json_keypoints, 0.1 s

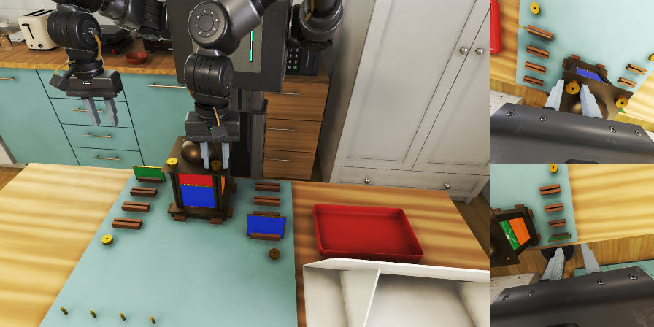R 459 -232 242, 0 0 -100, 17 -99 0, 34. L 505 62 194, 0 0 -100, 20 -98 0, 32. Base. Camera 1005 224 610, -77 -14 -63, -19 98 1
{"right": {"points": [458.4, -231.6, 362.4, 454.1, -205.5, 242.3, 463.2, -258.5, 242.5]}, "left": {"points": [505.4, 61.8, 313.5, 510.1, 36.3, 193.5, 499.8, 87.5, 193.5]}, "base": [0.0, 0.0, 0.000]}

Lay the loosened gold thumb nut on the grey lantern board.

{"right": {"points": [458.2, -231.8, 362.4, 453.9, -205.7, 242.3, 463.1, -258.7, 242.5]}, "left": {"points": [506.1, 62.2, 314.1, 509.6, 36.4, 194.1, 501.6, 88.1, 194.1]}}
